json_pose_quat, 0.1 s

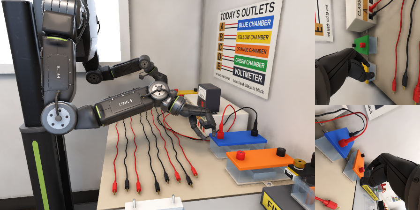R 485 -341 118, 30 -46 -84, 93 -6 36, 9, tips 13 24 104, 13 55 105, 6 37 62, -9 34 55, -18 33 50. L 463 357 105, 18 53 -83, -85 51 14, 9, tips 13 -24 105, 13 -55 105, 6 -37 62, -8 -34 56, -18 -33 50. Base. Camera 234 -935 410, 15 94 -30, 99 -15 0
{"right": {"position": [0.485, -0.341, 0.118], "rotation": [0.284, 0.727, 0.624, -0.039], "gripper": 0.009, "thumb": [0.013, 0.024, 0.104], "index": [0.013, 0.055, 0.105], "middle": [0.006, 0.037, 0.062], "ring": [-0.009, 0.034, 0.055], "little": [-0.018, 0.033, 0.050]}, "left": {"position": [0.463, 0.357, 0.105], "rotation": [0.211, -0.455, 0.842, 0.199], "gripper": 0.009, "thumb": [0.013, -0.024, 0.105], "index": [0.013, -0.055, 0.105], "middle": [0.006, -0.037, 0.062], "ring": [-0.008, -0.034, 0.056], "little": [-0.018, -0.033, 0.050]}, "base": [0.000, 0.000, 0.000]}

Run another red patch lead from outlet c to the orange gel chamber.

{"right": {"position": [0.468, -0.342, 0.101], "rotation": [0.297, 0.709, 0.628, -0.123], "thumb": [0.013, 0.025, 0.104], "ring": [-0.009, 0.033, 0.055], "little": [-0.017, 0.032, 0.050]}, "left": {"position": [0.455, 0.378, 0.094], "rotation": [0.243, -0.523, 0.781, 0.241], "index": [0.013, -0.054, 0.105]}}
